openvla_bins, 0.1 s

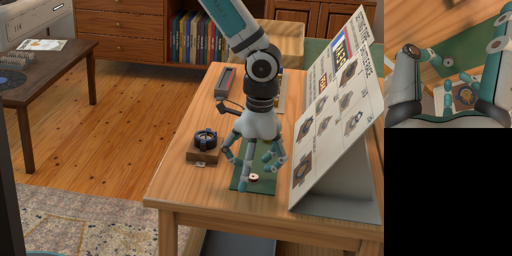R 143 87 1174, -2 88 47, 100 2 0, 49, tips 0 -32 134, 113 -36 129, 19 26 134, -20 27 134, -113 -37 129. Camera 661, 3 -89 -46

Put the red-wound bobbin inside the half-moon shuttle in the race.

128 128 128 128 128 128 81 128 128 128 128 128 128 128 128 128 128 128 128 127 128 128
